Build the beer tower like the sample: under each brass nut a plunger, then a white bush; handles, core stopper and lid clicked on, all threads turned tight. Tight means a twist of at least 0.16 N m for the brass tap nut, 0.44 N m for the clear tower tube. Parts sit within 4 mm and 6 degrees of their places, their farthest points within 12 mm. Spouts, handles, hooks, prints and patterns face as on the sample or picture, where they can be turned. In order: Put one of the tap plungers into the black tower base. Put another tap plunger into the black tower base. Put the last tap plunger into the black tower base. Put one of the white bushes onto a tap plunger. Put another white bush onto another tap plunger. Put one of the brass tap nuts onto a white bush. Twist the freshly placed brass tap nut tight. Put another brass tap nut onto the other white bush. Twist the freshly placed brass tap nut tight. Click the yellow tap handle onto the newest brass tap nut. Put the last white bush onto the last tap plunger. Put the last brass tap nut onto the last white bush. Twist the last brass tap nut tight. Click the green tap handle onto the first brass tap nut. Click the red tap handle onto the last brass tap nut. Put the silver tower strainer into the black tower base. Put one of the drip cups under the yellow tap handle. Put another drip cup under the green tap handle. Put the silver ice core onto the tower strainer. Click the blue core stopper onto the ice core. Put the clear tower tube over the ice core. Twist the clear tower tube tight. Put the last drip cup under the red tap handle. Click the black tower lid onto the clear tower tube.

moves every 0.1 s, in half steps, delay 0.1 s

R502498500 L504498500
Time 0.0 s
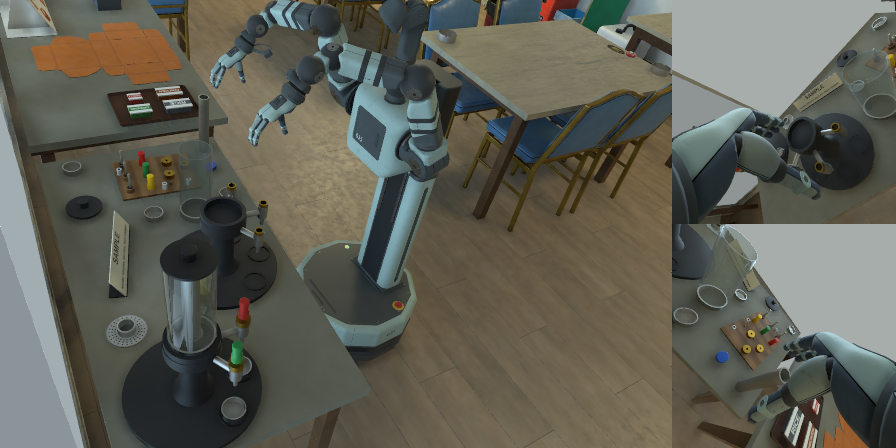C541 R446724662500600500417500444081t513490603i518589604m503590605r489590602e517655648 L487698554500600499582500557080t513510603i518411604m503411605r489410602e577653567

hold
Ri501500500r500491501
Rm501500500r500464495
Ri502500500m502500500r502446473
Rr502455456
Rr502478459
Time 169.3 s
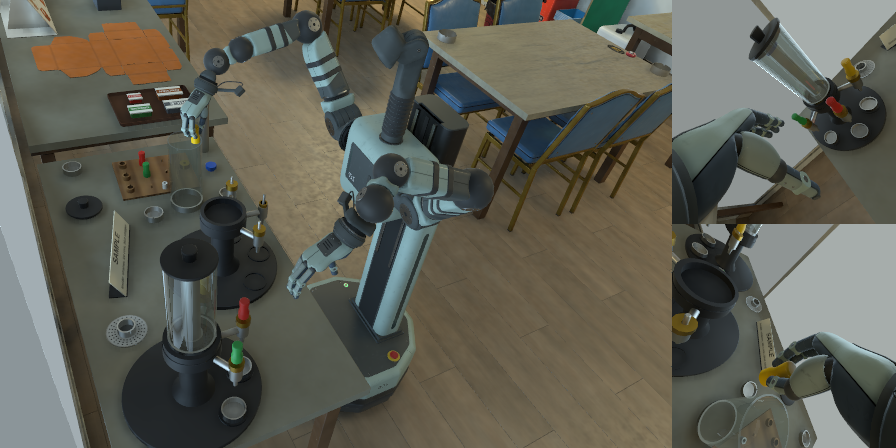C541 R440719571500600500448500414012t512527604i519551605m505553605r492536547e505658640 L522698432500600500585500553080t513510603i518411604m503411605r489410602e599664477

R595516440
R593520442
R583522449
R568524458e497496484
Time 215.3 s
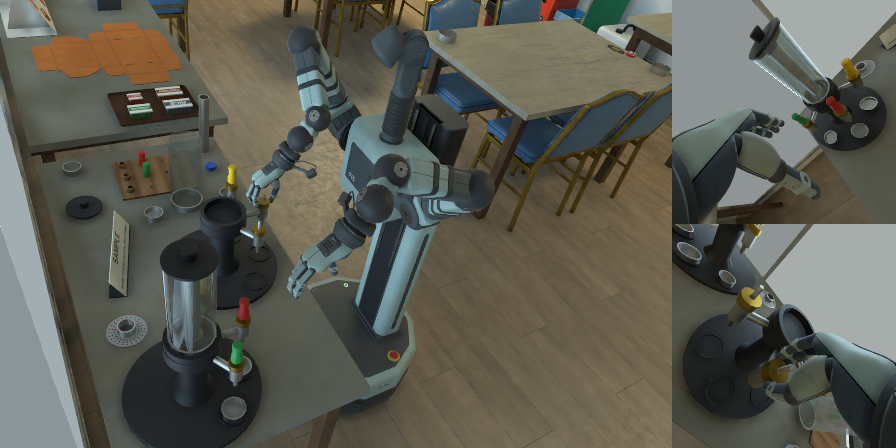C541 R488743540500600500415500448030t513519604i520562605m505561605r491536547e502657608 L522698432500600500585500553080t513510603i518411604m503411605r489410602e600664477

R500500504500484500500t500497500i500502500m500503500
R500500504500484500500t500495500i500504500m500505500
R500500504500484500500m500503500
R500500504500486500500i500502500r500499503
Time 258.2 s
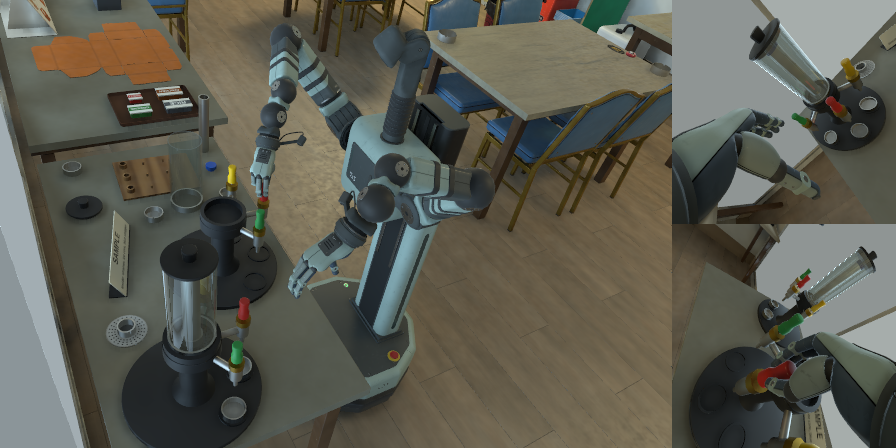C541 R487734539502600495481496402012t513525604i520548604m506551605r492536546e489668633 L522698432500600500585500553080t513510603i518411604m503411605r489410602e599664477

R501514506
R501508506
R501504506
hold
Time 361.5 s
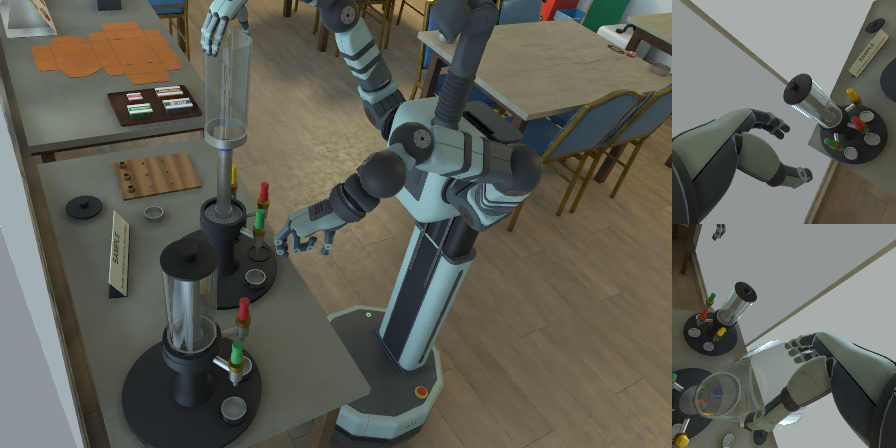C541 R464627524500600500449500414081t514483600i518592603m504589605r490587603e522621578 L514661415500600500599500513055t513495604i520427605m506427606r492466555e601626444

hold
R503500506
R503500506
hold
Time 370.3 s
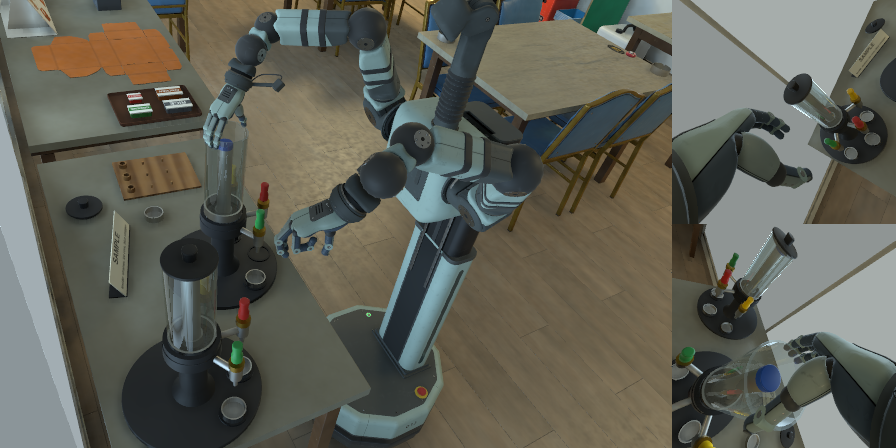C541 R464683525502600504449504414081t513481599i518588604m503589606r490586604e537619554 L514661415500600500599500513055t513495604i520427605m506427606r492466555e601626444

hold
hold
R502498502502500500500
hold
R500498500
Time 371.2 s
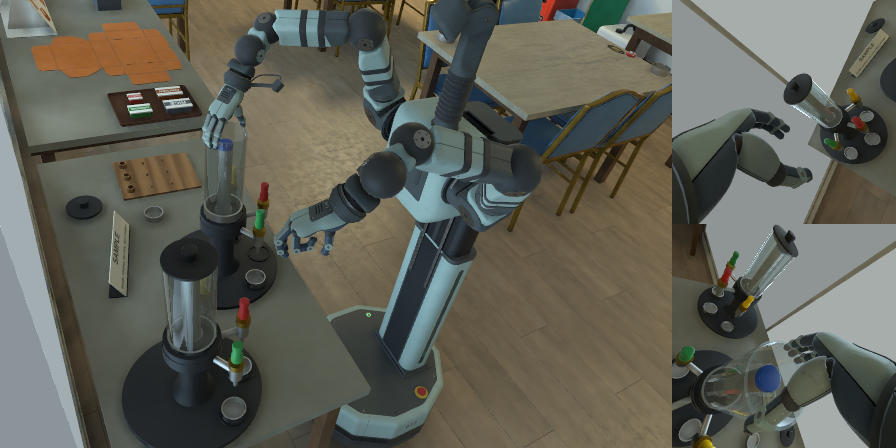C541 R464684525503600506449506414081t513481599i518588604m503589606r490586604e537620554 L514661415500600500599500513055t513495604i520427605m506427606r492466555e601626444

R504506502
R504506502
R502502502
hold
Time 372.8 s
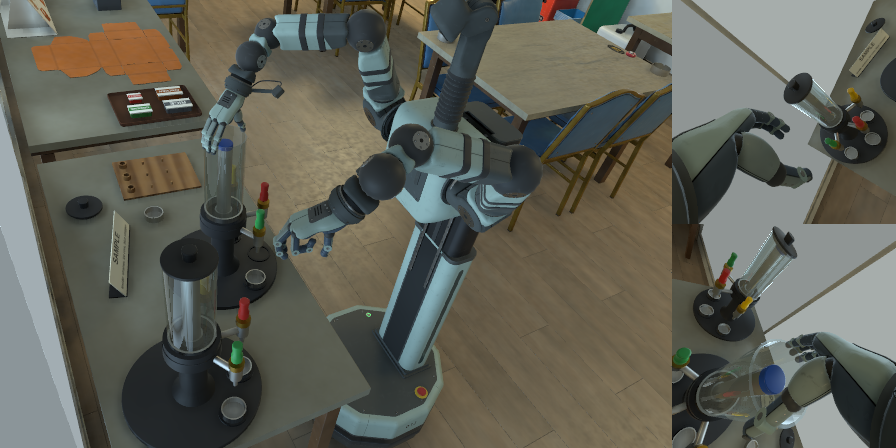C541 R464687525499600501449501414081t513477597i518596601m503594603r489591601e537620553 L514661414500600500599500513055t513495604i520427605m506427606r492466555e601626444

Rt497495495i499510492m500509494
Rt498499498i499508492r500508495
Rt499502501i500506493
Rt501503503i501500498e495496516
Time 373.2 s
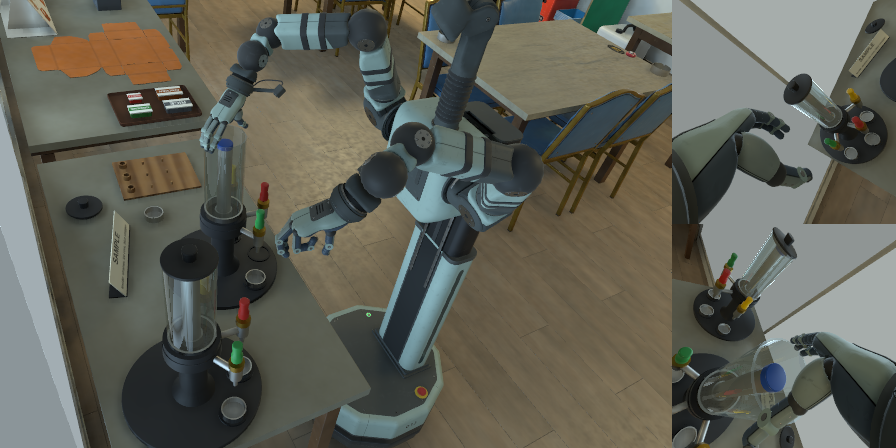C541 R464687525499600501449500414081t512473593i517605594m503603597r490602595e537620553 L514661415500600500599500513055t513495604i520427605m506427606r492466555e601626444

Rt501503502i501498501e495484542
Rt500502501i500497503e495478562
Re492480568
R502496504e488486567
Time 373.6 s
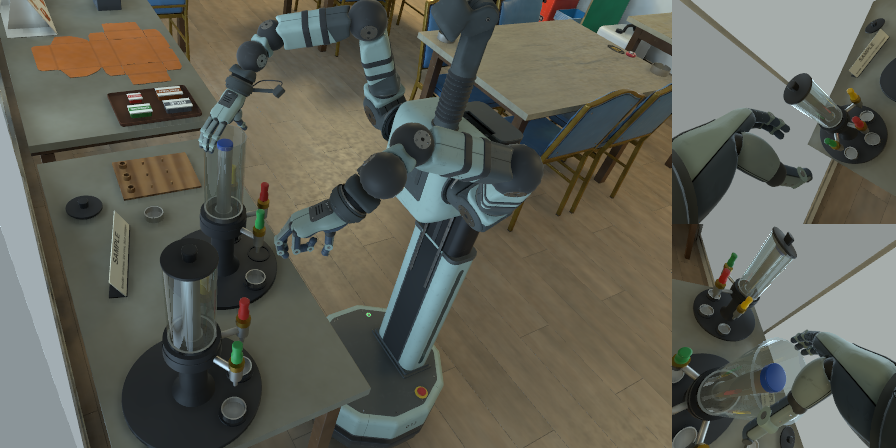C541 R464687525500600501449500414081t513476595i518603596m503603597r490603594e537616564 L514661415500600500599500513055t513495604i520427605m506427606r492466555e601626444

Re484492567
Re480498567
R502498500e478502566
Re475508564
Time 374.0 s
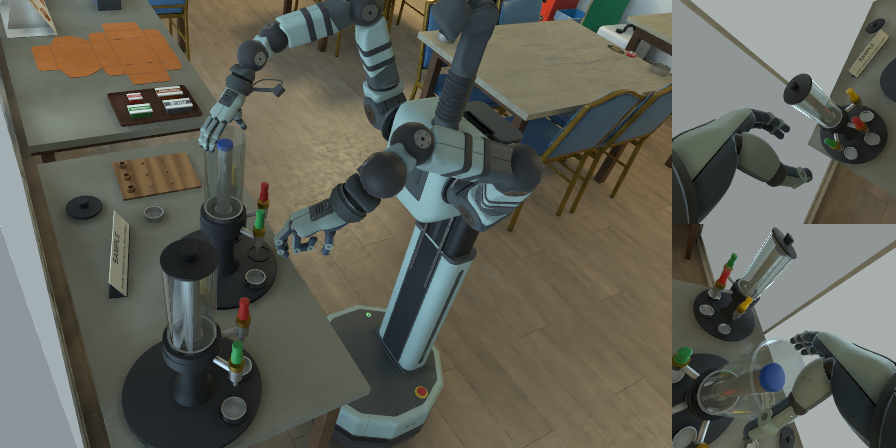C541 R464687525500600501449501414081t512477595i517603596m503603597r490603594e534614579 L514661415500600500599500513055t513495604i520427605m506427606r492466555e601626444

Re473512560
R502498504500500502500e469518558
Re465522553
R500498502e462528549
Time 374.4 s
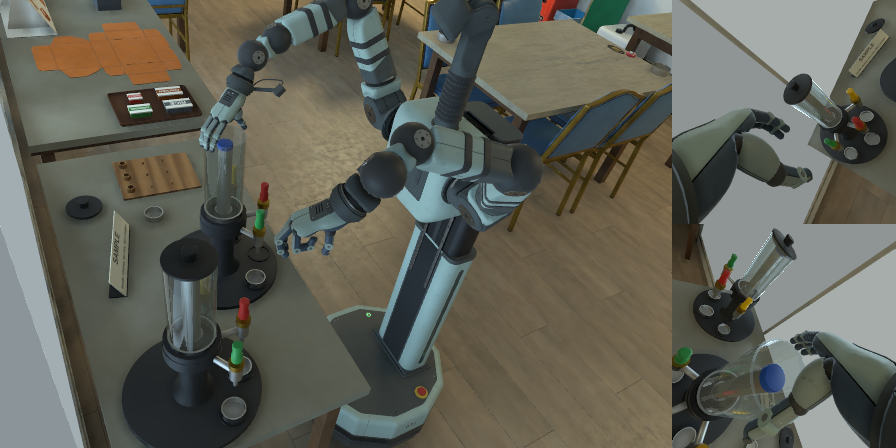C541 R464687525499600501449500414081t512477595i517603596m503603597r490603594e529618592 L514661415500600500599500513055t513495604i520427605m506427606r492466555e601626444

Re460532543
Re461536539
R502498502e459538535
R504498504500482500500e460538527
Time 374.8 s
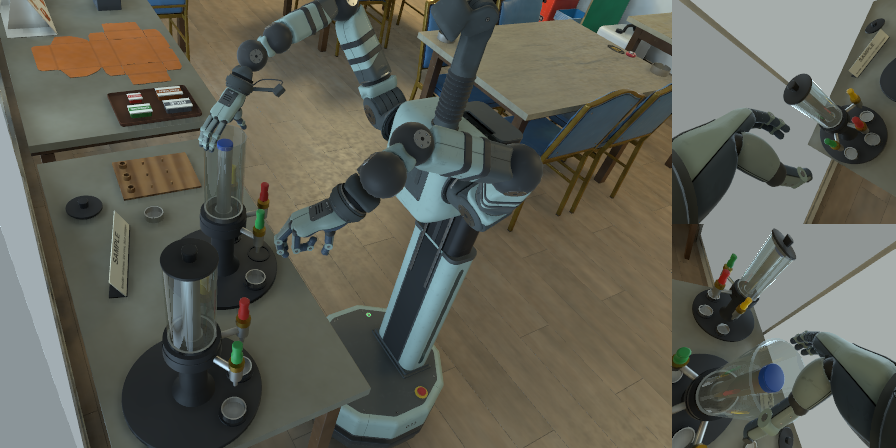C541 R464687525499600501449500414081t512477595i517603596m503603597r490603594e521625601 L514661415500600500599500513055t513495604i520427605m506427606r492466555e601626444

R504498504500446500500
R501500506500418500500
R499500506500404500500
R500500504500402500500
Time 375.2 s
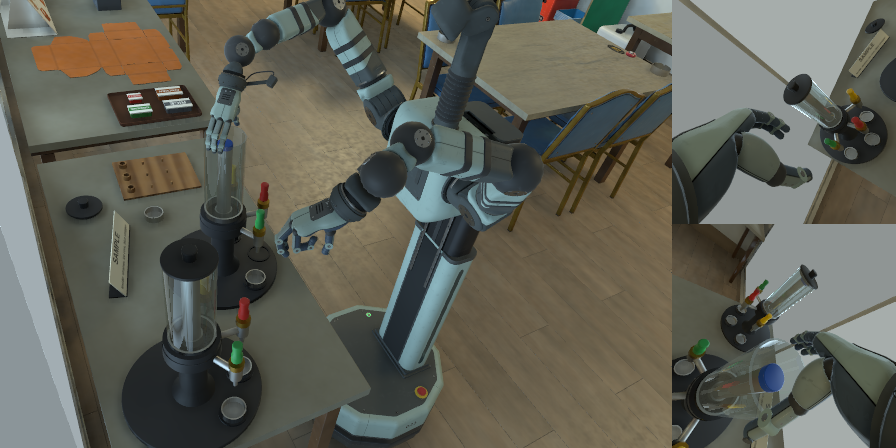C541 R464687526500600500498500400081t512477595i517603596m503603597r490603594e514630601 L514661415500600500599500513055t513495604i520427605m506427606r492466555e601626444

R500500504500404500500
R502500504502404500500
R502500504502404500500
R502500504500404500500
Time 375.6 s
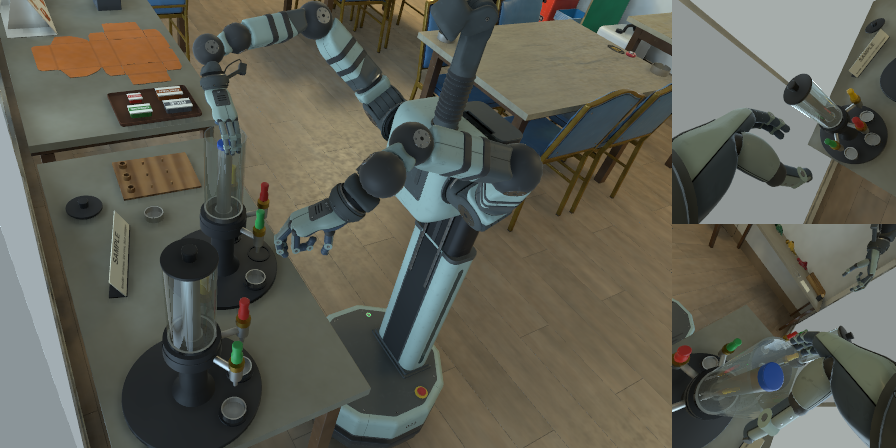C541 R463687527499600500562501422081t512477595i517603596m503603597r490603594e506635587 L514661415500600500599500513055t513495604i520427605m506427606r492466555e601626444

R500500504500402498500
R500500504502420498500t500503502i500496503m500497502r500497502
R501502506502458500500t500506504i500492505m500493504r500494504
R503502506t500510506i500489507m500490506r500491506
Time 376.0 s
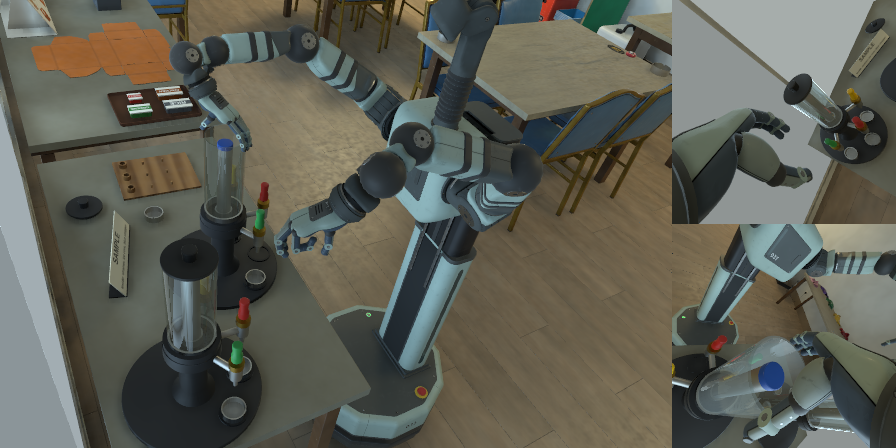C541 R462687527499600500594501465081t512479597i517600598m503600599r490600596e501644574 L514661414500600500599500513055t513495604i520427605m506427606r492466555e601626444

Rt501510506i500491505m500489506r500489506
Ri500499500m500496503r500495503
Rt501504502i501490504m500500499r500495502
R502504504500520500500t502501499r500497501
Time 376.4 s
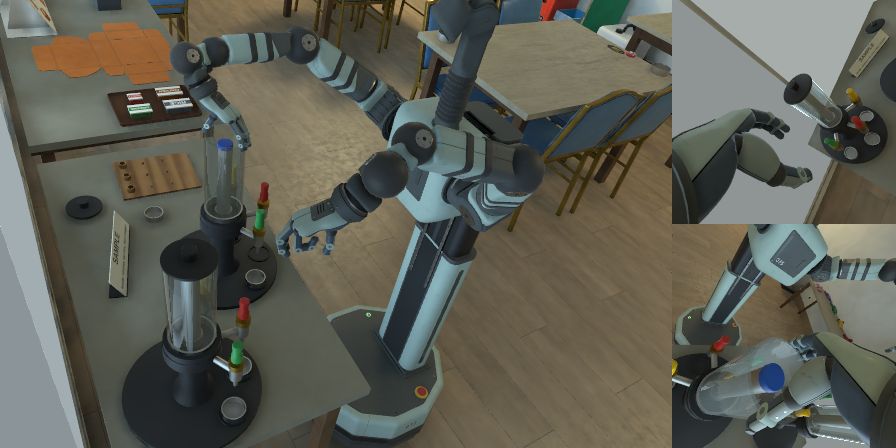C541 R463687527499600500594501466081t511483600i517596601m503595603r490592601e501644574 L514661415500600500599500513055t513495604i520427605m506427606r492466555e601626444

R504502504500556500500t502504500i501485506m500493502r500496501
R506500504500586500500t502507502i499487505r499500500
R504500504500598500500t502507503r500498501
R502502504500600500500t502507503m500496502r500498501
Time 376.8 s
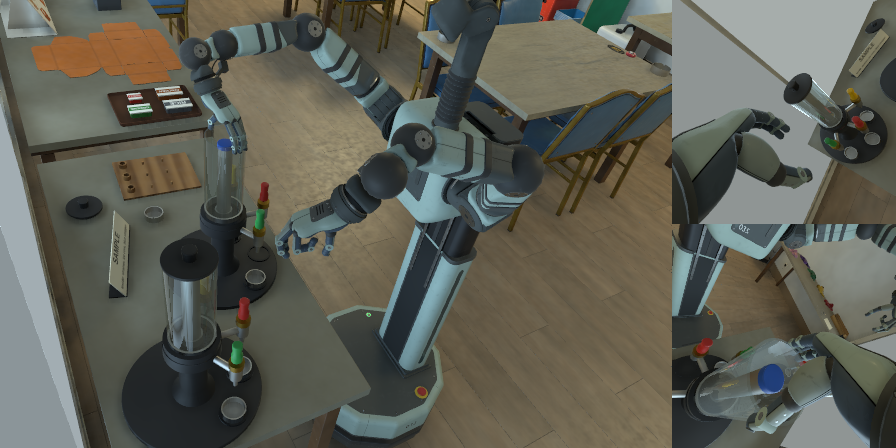C541 R464687526500600500566500425081t511484600i518594602m503592604r489590602e506636586 L514661415500600500599500513055t513495604i520427605m506427606r492466555e601626444

R502502504500600502500t503509503e536472577
R504502504500600502500t503510503i499488504
R504502504500600500500
R504502502500600500500t502510503i499485505m501494501
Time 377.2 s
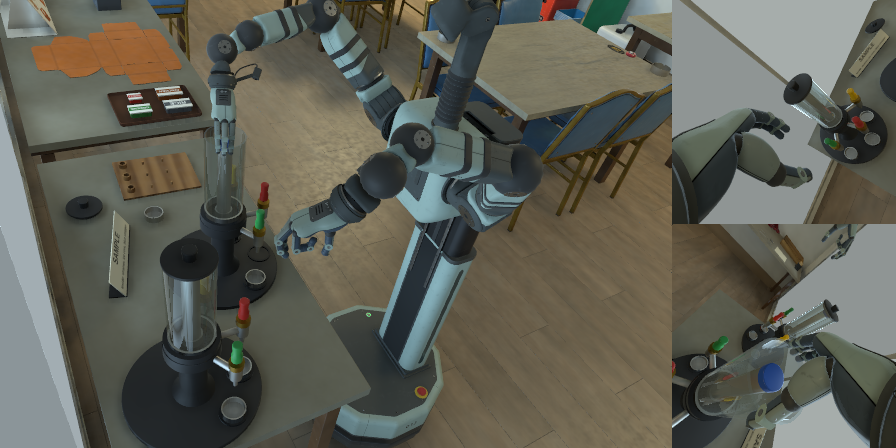C541 R464687526500600500502500400081t512485601i518595602m503593604r489590602e513631601 L514661415500600500599500513055t513495604i520427605m506427606r492466555e601626444

R504502502500600500500t502511503i499484505m501493501
R504502502500582500500t501506502i499491504m500496501r500498500
R504502504500544500500t500501500i500499500m499500500r500499500
Rt500499500i500501500m500501500r500501500
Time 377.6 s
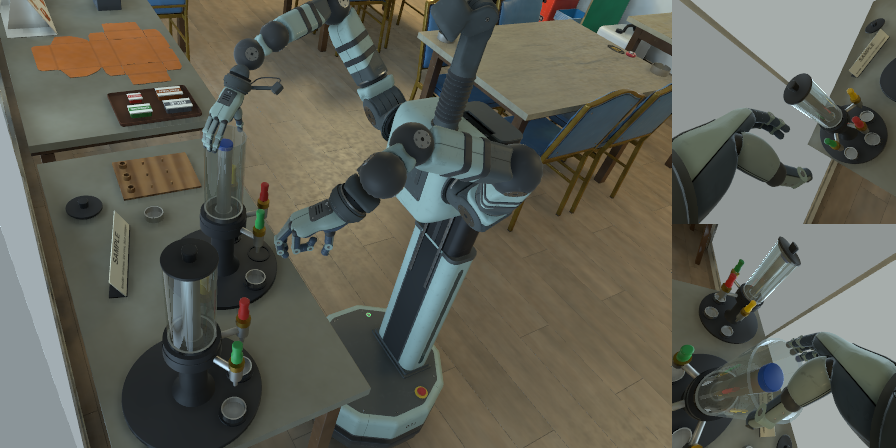C541 R464687525500600501451500413081t512485601i518596601m503594604r489590602e519627603 L514661414500600500599500513055t513495604i520427605m506427606r492466555e601626444

R503502506500504500500t500499499m500501499r500501500
Ri500500499m500501499r500501500
Rt501499499i500500499r500501499
Rt500496497i500503497m500504497r500504497
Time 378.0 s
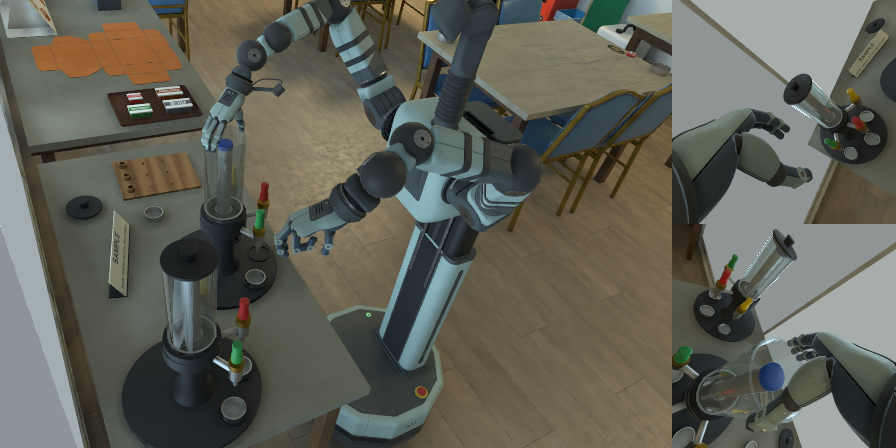C541 R464687526500600501450500413081t512484600i518597600m503596603r489593601e519627603 L514661415500600500599500513055t513495604i520427605m506427606r492466555e601626444

Rt500493496i500507494m500508493r501508494
Rt498493496m501508493r500511493
Rt501496498i500503498m501504496r500508495
R502500502500480500500r500504498
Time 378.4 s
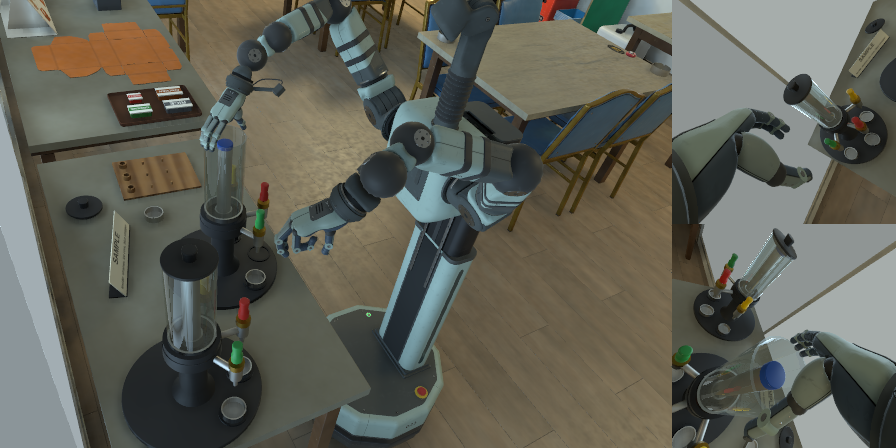C541 R464687526500600501450500414081t511476596i518604595m503604596r489603594e519627603 L514661415500600500599500513055t513495604i520427605m506427606r492466555e601626444

R502500502500438500500i500499502m500499501
R502498504500404500500i500499501
R499498506500388500500
R499500506500388500500i500499500
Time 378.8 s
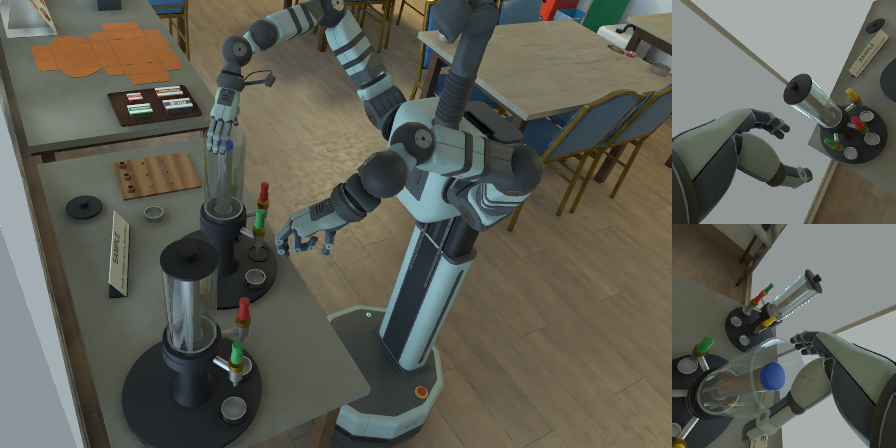C541 R464687527500600501506501400081t513476596i518603596m503603597r489604594e513631600 L514661415500600500599500513055t513495604i520427605m506427606r492466555e601626444

R500500504500388500500
R502502502500408500500t500503501i500495503m500497502r500496503
R506504501500450500500t500506503i500492505m500493504r500492505
R508504501t500510505i500489507m500490506r500489506
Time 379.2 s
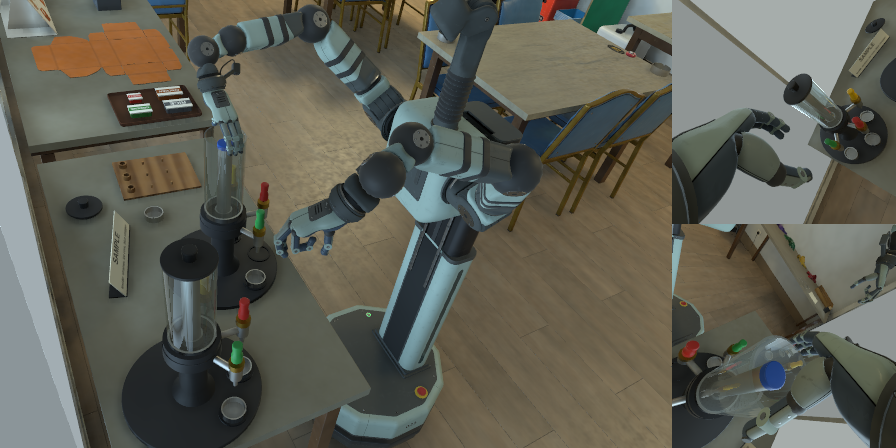C541 R463688526499600500563501423081t513478597i518599598m503600599r490600597e506636587 L514661414500600500599500513055t513495604i520427605m506427606r492466555e601626444

R506500504t500510506i500489506m500489506r500488506
R504500504t500509505i500496502m500499500r500496502
Rt502523506i500485503m500496499
R502502502500522498500t506544505i499473504m500490499
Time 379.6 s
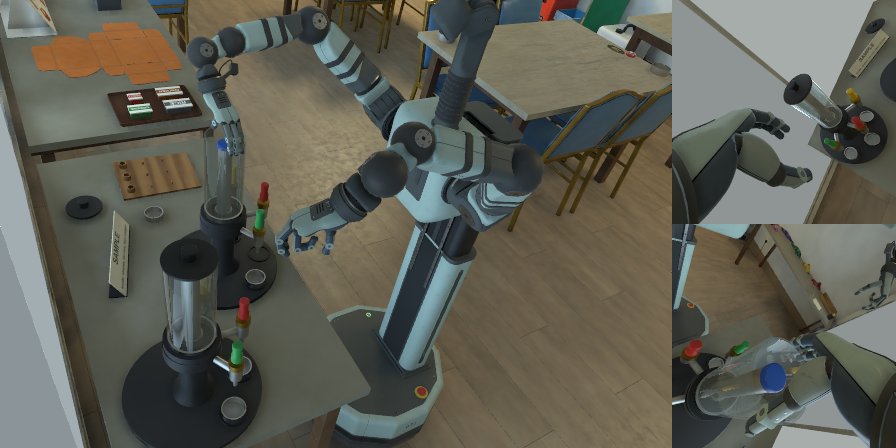C541 R463688527499600500564501423081t511482600i518595601m503594602r490592601e506636587 L514661415500600500599500513055t513495604i520427605m506427606r492466555e601626444

R504502500500566498500t507552502i499469504m500486501
R508502499500600500500t505551500i499467504m500480502
R508500499500616500500t502552497i499465505m500479503r500496501e536480573
R508500497500616500500t501551497
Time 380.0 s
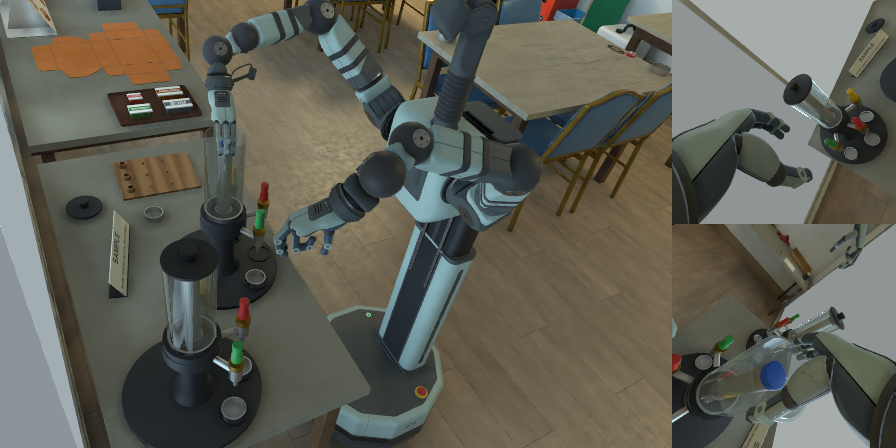C541 R463688526500600500509500400081t514489602i518593601m503593602r489593601e512631599 L514661415500600500599500513055t513495604i520427605m506427606r492466555e601626444

R506500495500618500500i499463505m501478503r500492502
R506502495500618500500
R504502494500618500500
R502504494502618500500
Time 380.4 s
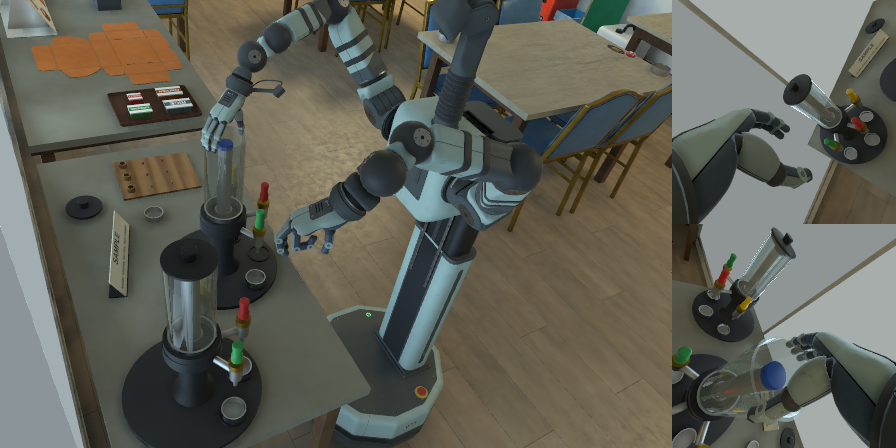C541 R464688526500600500432500427081t514490603i518594601m503594603r489592601e520625601 L514661415500600500599500513055t513495604i520427605m506427606r492466555e601626444

R502504494502618500500
R501504494502618500500t501549496m501476501r502492502
R498506496500618502500t500542499i498467506m501481502r502493502
R498506498500618502500t498533501i498472506m502483502r502494502
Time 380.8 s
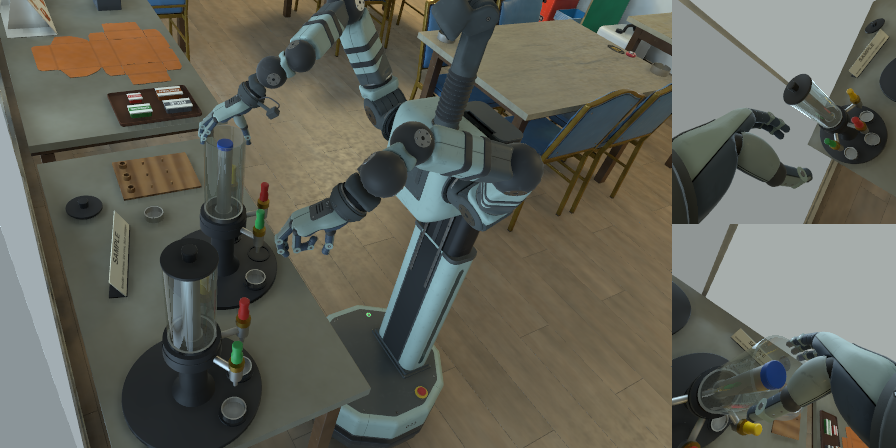C541 R463688525500600500400500501081t514490603i518595601m503595603r489592601e526619577 L514661415500600500599500513055t513495604i520427605m506427606r492466555e601626444

R496508502502620500500t497523502i499477506m502486502r502495502e519528341
R498508500502596502500t498512502i499487504m501492501r501497501e524536361
R500506500500552502500t500501500i500498501m499499500r500499500e517526421
R502506502t502500500i500499500m499500500r499500500
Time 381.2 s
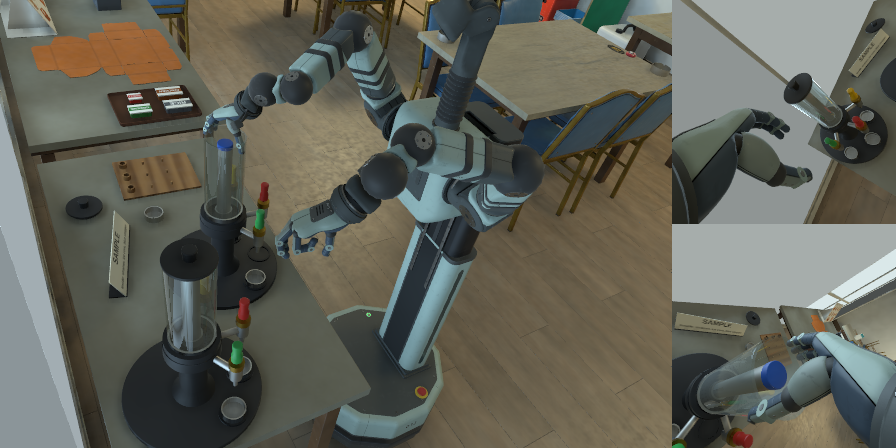C541 R462687524500600500421500561081t511489602i518597600m503597602r489594600e530623553 L514662414500600500599500513055t513495604i520427605m506427606r492466555e601626444

Rt503499500i500499500
Ri500499501m500500499r500500499
Rt501501501i499500500m500501499r500501499
Rt501498500i499503498m500504497r500505497
